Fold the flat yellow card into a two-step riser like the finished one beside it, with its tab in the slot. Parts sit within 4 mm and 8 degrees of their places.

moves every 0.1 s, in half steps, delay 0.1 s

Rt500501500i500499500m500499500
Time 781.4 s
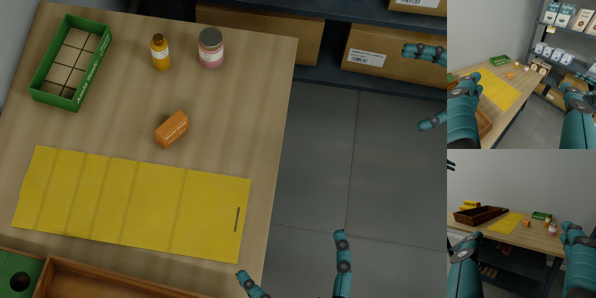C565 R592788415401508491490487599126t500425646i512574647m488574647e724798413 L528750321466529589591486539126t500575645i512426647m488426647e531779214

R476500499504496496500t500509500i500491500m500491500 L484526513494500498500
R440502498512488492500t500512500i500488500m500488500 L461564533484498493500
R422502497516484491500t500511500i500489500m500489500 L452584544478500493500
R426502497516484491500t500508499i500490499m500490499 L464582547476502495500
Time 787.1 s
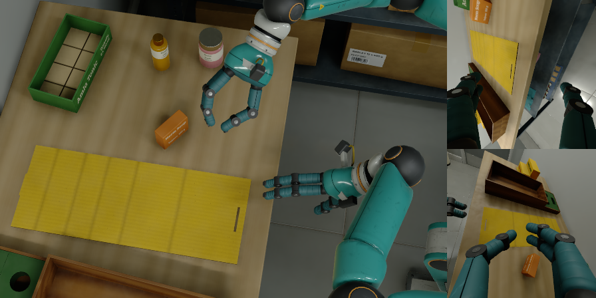C565 R500794401452556432414455524015t500483645i512515647m488515647e592787470 L538826376429571502571571498126t500575645i512426647m488426647e552764306

R480526507 L451546514500502502500
hold
hold
hold
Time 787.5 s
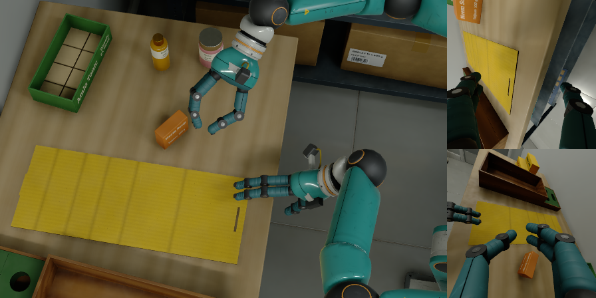C565 R495799403452555432414455524015t500483645i512515647m488515647e591788467 L527836379429570503570571497126t500575645i512426647m488426647e552770308

R494518498 L488530504
R490536496 L478556505
R488546496 L478560505
R488542496 L484548503
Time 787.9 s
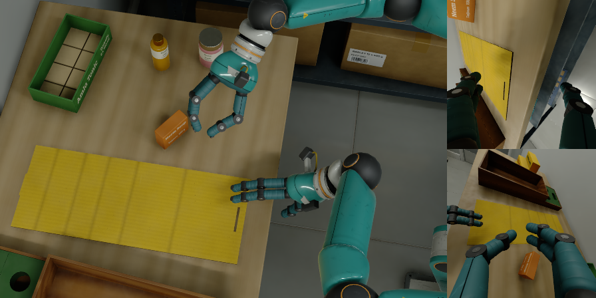C565 R495803403452556432414455524015t500483645i512515647m488515647e591790466 L525842380429570503570571497126t500575645i512426647m488426647e552774309

R488542494 L492538502
R488544494 L504528500
R488544494 L528516497
R488542496 L554506490
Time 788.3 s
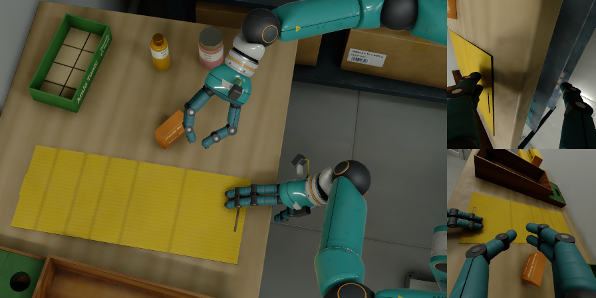C565 R492812401452555432414455524015t500483645i512515647m488515647e590794464 L523851381429570503570571497126t500575645i512426646m488426646e552779310

R488542496 L566504488
R488544496 L566504488i500503501m500503501
R488544494 L566504488
R488540496500502500500 L562502488i500504502m500504502
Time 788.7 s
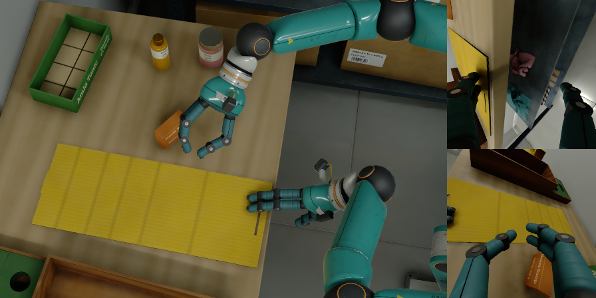C565 R489822400452555432414455524015t500483645i512515647m488515647e589798460 L536851378429570503570571497126t500575645i512424646m488423645e553781311

R494524496 L540502493m500505502
R498508500 L516502497i500505502
Li500506502m500506502
hold
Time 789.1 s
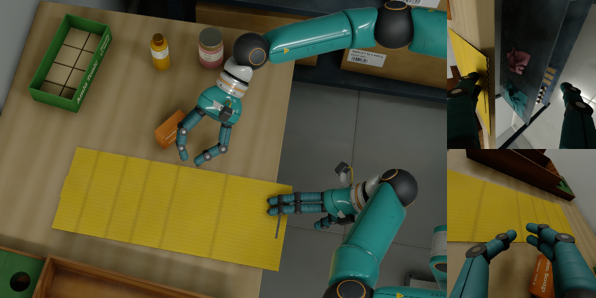C565 R488827400451555433414455525015t500483645i512515647m488515647e589801458 L544851377429570503570572498126t500575645i512424646m488424646e553782312

R498502498 L500500500t500496500i500504502m500504502
R490520496500502500500 L496478502t500488500i500502501m500502501
R484538493500504500500 L488456502498500500500t500488500
R488538494 L472450503494500504500t500490500
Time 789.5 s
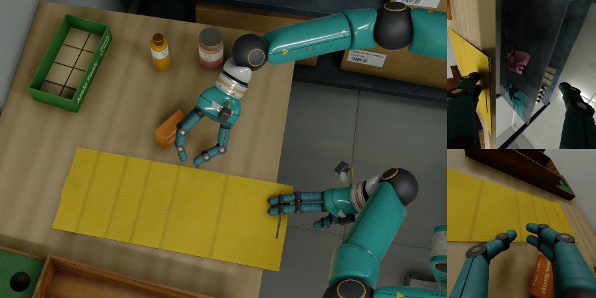C565 R487829399451555433414455526015t500483645i512515647m488515647e588801456 L544850377429570503570571497126t500570646i512426647m488426647e553781312

R492526494 L460456505492500508500t500493500
R496518494 L454460504490500512500t500494500
R498516496 L452462502490500512500
R500512498 L452464502490500512500t500497500
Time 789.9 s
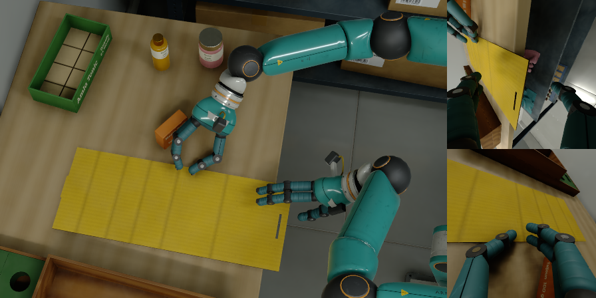C565 R485835398450555433415455527014t500484645i512515647m488515647e587803453 L536840378425566499566575493115t500559646i512426647m488426647e552773313

L454464502490500512500t500497500
Rt500497502 L468462503
Rt500496502 L484456503498500500500t500498500
Rt500494503 L490444502500500496500t500505501i500503501m500503501
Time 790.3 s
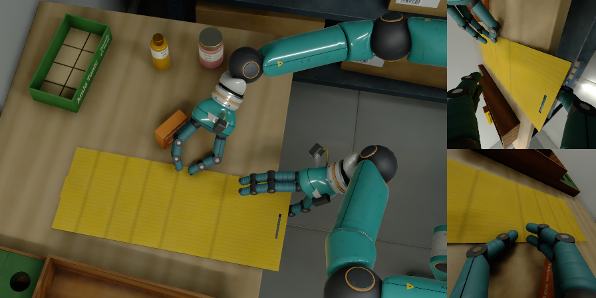C565 R485836398450555433415455527012t500486644i512515647m488515647e587804453 L527832378421560495561579487112t500555646i512426647m488426647e552768314

Rt500493503 L490438504500500494500t500493502i500513504m500513504
Rt500492503 L480432505500500492500t500477501i500524506m500524506
R500512498t500491503 L468428507498500492500t500465498i500530505m500530505
Rt500490503 L452430508498500492500t500471497i500524503m500524503
